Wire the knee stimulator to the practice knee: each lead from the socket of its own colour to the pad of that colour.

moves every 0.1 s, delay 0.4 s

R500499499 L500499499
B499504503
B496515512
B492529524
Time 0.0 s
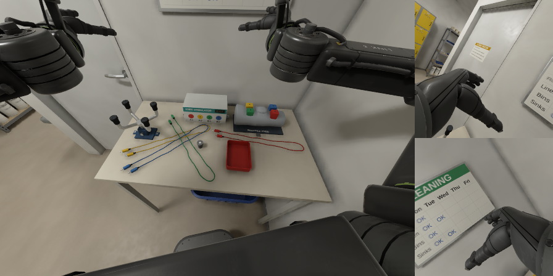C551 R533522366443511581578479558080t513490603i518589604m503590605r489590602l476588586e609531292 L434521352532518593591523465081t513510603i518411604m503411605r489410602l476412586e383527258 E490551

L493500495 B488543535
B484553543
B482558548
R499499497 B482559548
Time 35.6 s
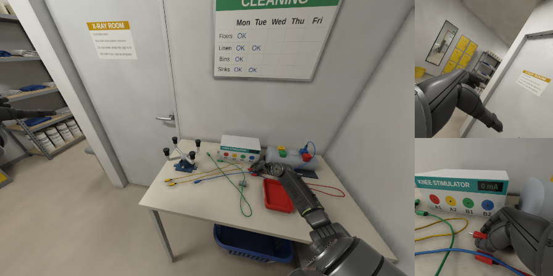C533 R565648394439577521532500595006t513527604i513554606m506537562r492534555l482533550e589613288 L401528323502518598597523493081t513510603i518411604m503411605r489410602l476412586e380533218 E472533

Rt501515494i503484493m500500497r500500497l500500498
Rt501519492i503482492
Rm500500497l500500498
Rm500500497r500500498l501500498
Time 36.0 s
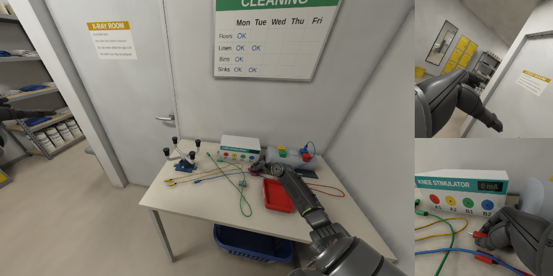C533 R565648394439577521532500595003t514528605i513550606m505537562r492534555l482533550e589613288 L401528323502518598597523493081t513510603i518411604m503411605r489410602l476412586e380533218 E472533

Rt501518493r500500498
Rm500500497r500500498l500500498
hold
Rm500500498r499500498l500500498
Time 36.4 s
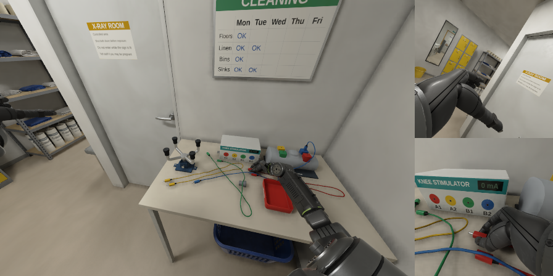C533 R565648394439577520532500595001t514529604i514549605m506537558r492534552l482533547e589613288 L401528323502518598597523493081t513510603i518411604m503411605r489410602l476412586e380533218 E472533

R500498498501499499500m500500498r499500498l500501498
R502489498501498497500
R505475496502496493500
R510454494504492485500t500513496i502488496m500501499r500501499l500501499
R515437490506487476500t500511497i501490497
R519424488508483469500t501513496i502488496r500501499
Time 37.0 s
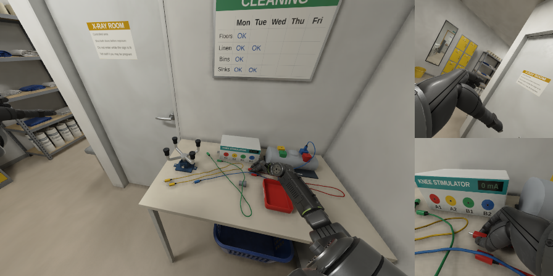C533 R565648394440577520532500595001t513529604i514549605m506537554r491534548l482534543e589613287 L401528323502518598597523493081t513510603i518411604m503411605r489410602l476412586e380533218 E472533

R522420487509480465500t502514495i503485494r500501499
R528423489510479463500t502516494i503483493
R538431494510478462500t502518493i502481492r500501500
R552447501510478462500
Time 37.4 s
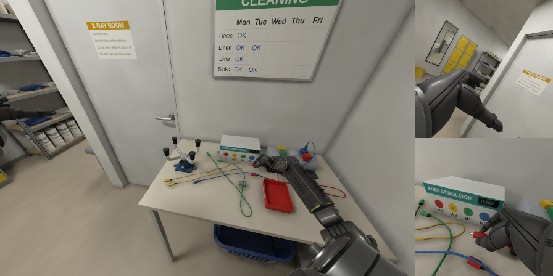C533 R570632392454587519520489597002t513529604i513550606m506538553r491535547l482535543e597605286 L401527323502518598597523493081t513510603i518411604m503411605r489410602l476412586e380533218 E472533

R566462508509478462500
R576477513509479463500t506518493i496483492
R583486515510479463500
R585490516510480463500t511516493i497483491
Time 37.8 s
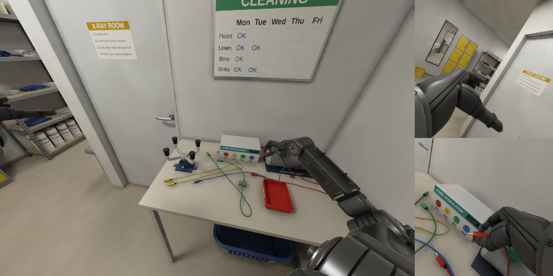C533 R582611390487597522491476597000t511530604i521547605m506538553r492536547l482535542e607591286 L401528323502518598597523493081t513510603i518411604m503411605r489410602l476412586e380533218 E472533

R585492515510480462500t510518493i503483493
R577496513511480462500
R566504509510480462500
R548518502510482465500t499518493e499504499
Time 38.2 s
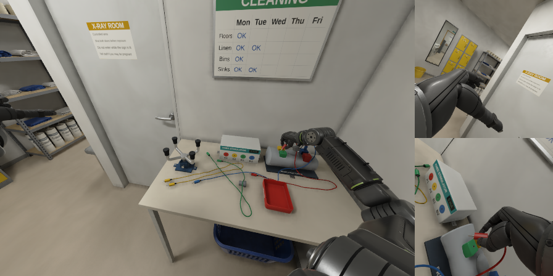C533 R607605395518593532460477589002t513529604i514548605m506538553r492536547l482535542e610583288 L401528323502518598597523493081t513510603i518411604m503411605r489410602l476412586e380533218 E472533

R533528494508485469500
R525527486506489478500
R521517481504493486500t496511496i502487495
R515508484t495506498i501492497
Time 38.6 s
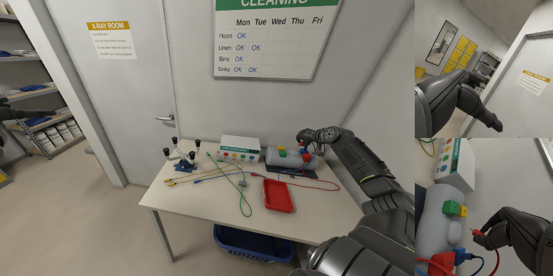C533 R629605399542577548435488575001t519530604i513549605m506538553r492536547l482535542e610580290 L401528323502518598597523493081t513510603i518411604m503411605r489410602l476412586e380533218 E472533

hold
hold
hold
hold
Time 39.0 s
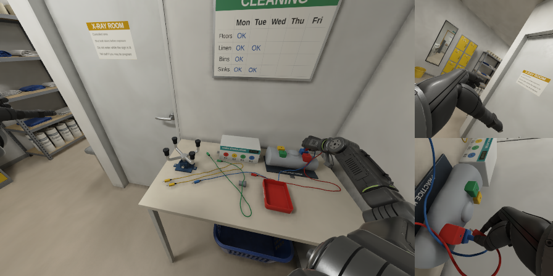C533 R636612395551565557427498568002t516529604i513549606m506538553r492536547l482535542e610585285 L401528323502518598597523493081t513510603i518411604m503411605r489410602l476412586e379533218 E472533

hold
R499500498501500497500
R499501498502500494500
R498502498504500492500
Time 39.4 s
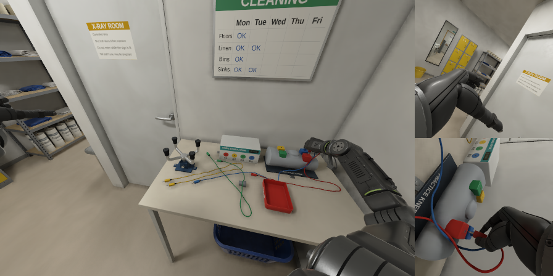C533 R637612394551564557426499568003t514528604i513549605m506538553r492536547l482535542e610586285 L400528323502518598597523493081t513510603i518411604m503411605r489410602l476412586e380533218 E472533

R498503499504500491500
hold
R499500499502500496500
hold
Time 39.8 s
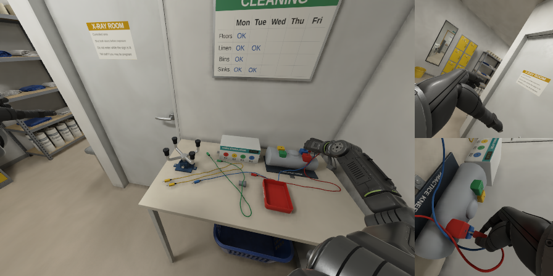C533 R637613394554561558427501568003t513528604i513549605m506538553r492536547l482535542e610587284 L401528323502518598597523493081t513510603i518411604m503411605r489410602l476412586e380533218 E472533

hold
hold
R500499498501500501500
R500499498501500502500
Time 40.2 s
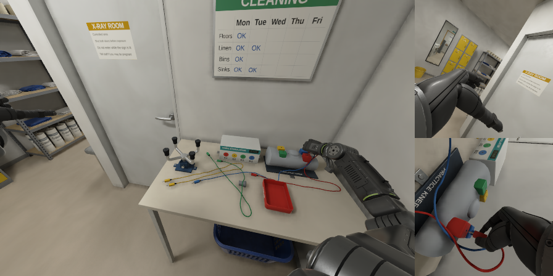C533 R637613395557556559427503568003t513528604i513549605m506538553r492536547l482535542e610588283 L400528323502518598597523493081t513510603i518411604m503411605r489410602l476412586e380533218 E472533

R500502498
R500504499
R500506499
R500506499
R500506498
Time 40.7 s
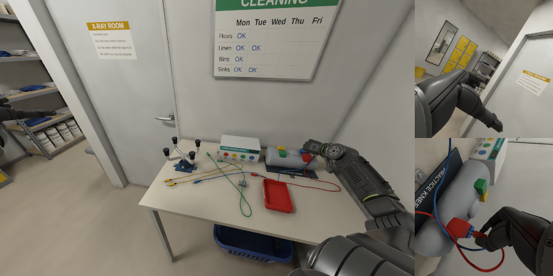C533 R637614394557556560427502568003t513528604i513549605m506538553r492536547l482535542e610589282 L401528323502518598597523493081t513510603i518411604m503411605r489410602l476412586e380533218 E472533

R501505498
R501505498t501509497i502491497
R501506499t502511497i502489496
R501505499t502513496i502487495
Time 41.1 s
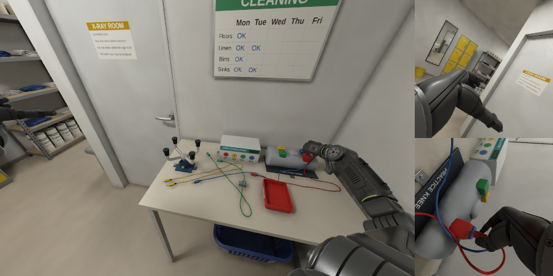C533 R637615395557557560427501568002t513528604i513549605m506538553r492536547l482535542e610589283 L401528323502518598597523493081t513510603i518411604m503411605r489410602l476412586e380533218 E472533

Rt503514495i503485494
Rt504516494i503483493
Rt504518493i503481492
hold
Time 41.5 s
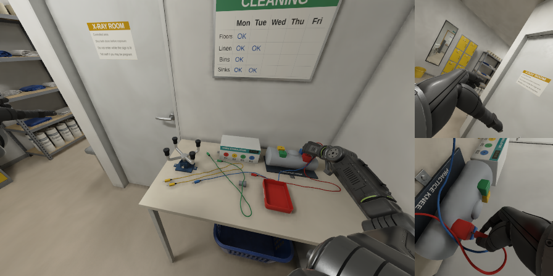C533 R638616395557556560427501568002t512529604i513550605m506538553r492536547l482535542e610590283 L401528324502518598597523493081t513510603i518411604m503411605r489410602l476412586e380534219 E472533

hold
Rt504516494i498480491
hold
Rt506516494
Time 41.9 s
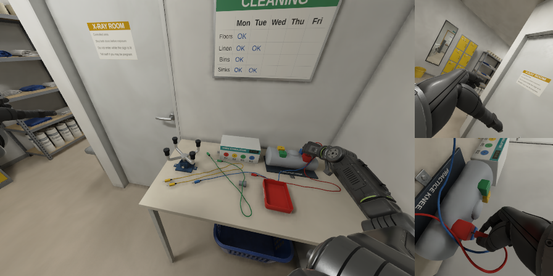C533 R638616395557556560427501568001t512530604i519550606m506538553r492536547l482535542e610590283 L401528324502518598597523493081t513510603i518411604m503411605r489410602l476412586e380534219 E472533

hold
hold
hold
Ri501481492
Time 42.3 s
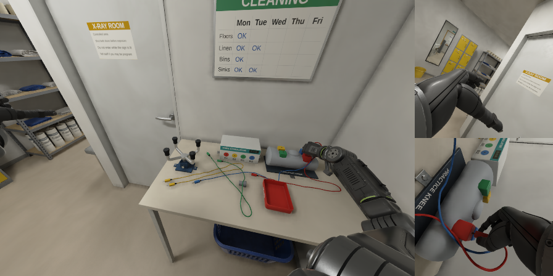C533 R638617395556556560427501568001t512530604i516550606m506538553r492536547l482535542e610590283 L401528323502518598597523493081t513510603i518411604m503411605r489410602l476412586e380533218 E472533

R501500499t503508498i500491497
R500498499t500501500i501500500
Rt500499500i501501500
R500496499t500499500i501501500
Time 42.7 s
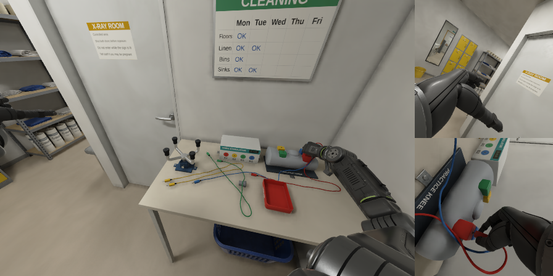C533 R638617395557556560427501568001t513529604i515549605m506538553r492536547l482535542e610590283 L401528324502518598597523493081t513510603i518411604m503411605r489410602l476412586e380533218 E472533

R501492500503500498500t500498500i501502500
R502487502505500496500t500498500i501502500
R503484503507501494500
R503483503508501494500i499501500m500499503r500500501l500499502
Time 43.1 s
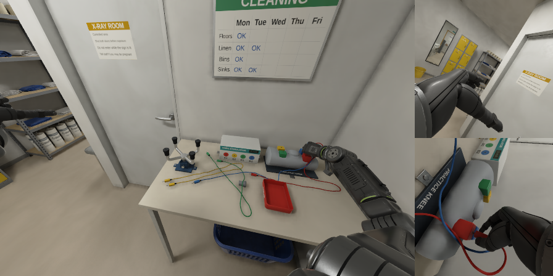C533 R638617395557557560427501568004t513528604i515552606m506538553r492536547l482535542e609590283 L401528324502518598597523493081t513510603i518411604m503411605r489410602l476412586e380533218 E472533

R502487502t500499500i498501500m500500505r500497503
Rt500499500i498501500m500500505r500498505l501498505
R500496500502500499500i498501500m500500505r500499503l500500503
R500498499t500503500i499496500m499499505r500500505l501499505
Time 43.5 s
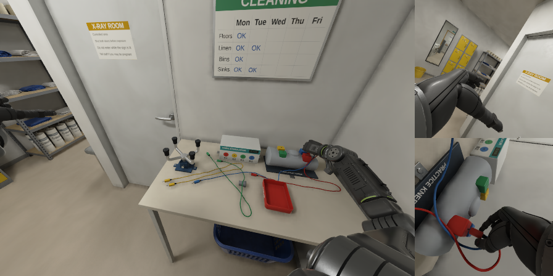C533 R638613396559550563427501568007t513526604i516554606m506538554r492536547l482535543e609590282 L401528323502518598597523493081t513510603i518411604m503411605r489410602l476412586e380533218 E472533

Rt500505500i500494500r500500504
Ri500493499
Rt500504500i501493499l500500501
Rt500504500i501494500
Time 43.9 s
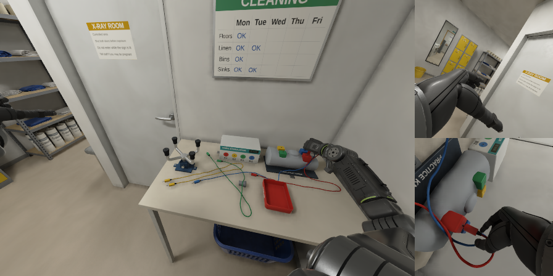C533 R639611396560547564427500569007t513526604i513554606m505537561r492534553l482533548e609590282 L401528323502518598597523493081t513510603i518411604m503411605r489410602l476412586e380533218 E472533

Rt500504500
Rt500504500i500496499
Rt500505500
R500500499t500505498i501493498
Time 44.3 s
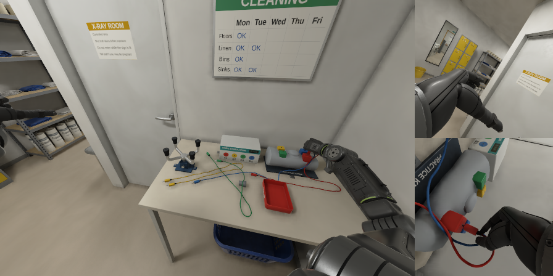C533 R639611396561547564427500569000t513531604i514545606m505537562r492534555l482533550e609590282 L401528323502518598597523493081t513510603i518411604m503411605r489410602l476412586e380533218 E472533

Rt501511495i502487495m501500497r500500498l500500498
Rt501511495i502486494l501500498
R499501498r500500497l501500498
R499502498t501512496i501488495m500500497l501500498
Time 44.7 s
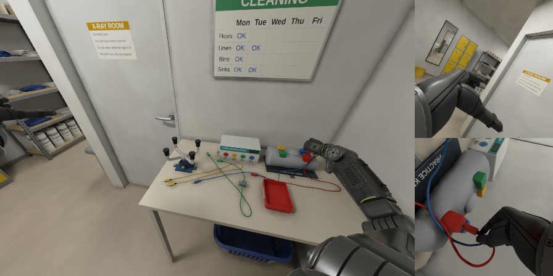C533 R639611396561547564427500569000t513534605i514544606m505537562r492534555l482533550e609590282 L401528323502518598597523493081t513510603i518411604m503411605r489410602l476412586e380533218 E472533

R500506498t502513495i497489495r500500498
R501508498t503515494i498486493m500500497r500500498l500500498
R502508499t506518493i503481490m500500497r500500498l500500498
R502509499t507520491i504479488r500500498
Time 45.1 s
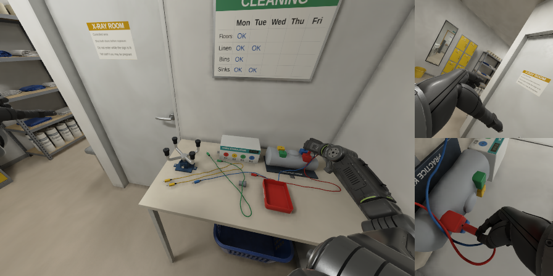C533 R639611397561547564427500569000t511536603i519539604m506537559r492534553l483533548e609591283 L401528323502518598597523493081t513510603i518411604m503411605r489410602l476412586e380533218 E472533

R502511499t508521490i504477487m500500498r500500498l500500498
R503513499i504478487m500501498r500501498
R503514499l500501499
R504514498t509520491r500501499l500501499
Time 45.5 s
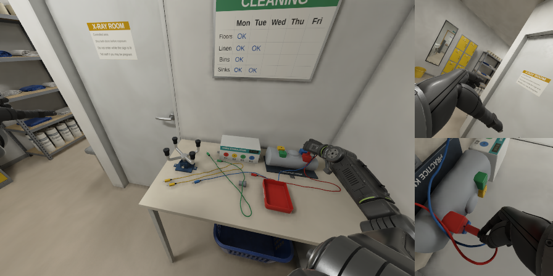C533 R639612397561546565427500569000t507538602i515539604m506537555r492533550l482533546e609591283 L401528324502518598597523493081t513510603i518411604m503411605r489410602l476412586e380534219 E472533

R504514499r500501499
R504514499l500501499
hold
hold
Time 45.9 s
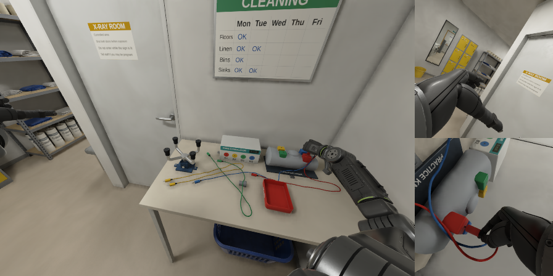C533 R640613398561546565427499569000t506540601i515538604m506538553r492534548l482534544e609592285 L401528324502518598597523493081t513510603i518411604m503411605r489410602l476412586e381534219 E472533

Rr499501499l500501500
hold
hold
R505512499
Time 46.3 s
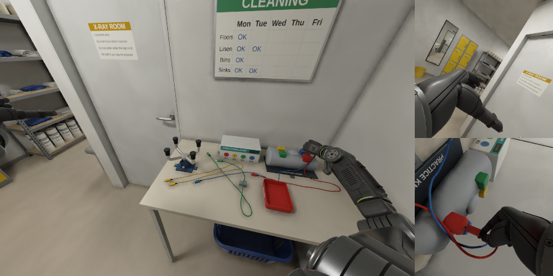C533 R640613398561546565427499569000t505541601i515538604m506538553r492535548l482534543e609592285 L401528324502518598597522493081t513510603i518411604m503411605r489410602l476412586e381534219 E472533

R505513501
R506514501
R505516501
R505516500
R504514498
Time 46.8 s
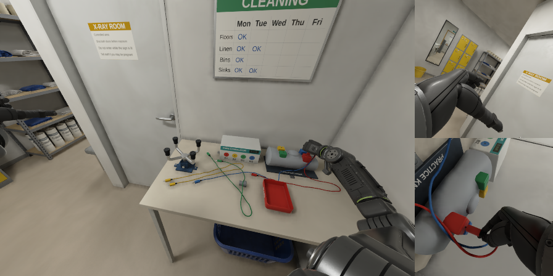C533 R640613398561546565427499569000t505542601i515538604m506538553r491536547l482535543e609592285 L401528324502518598597522493081t513510603i518411604m503411605r489410602l476412586e381534219 E472533

hold
hold
Rt510516492
hold
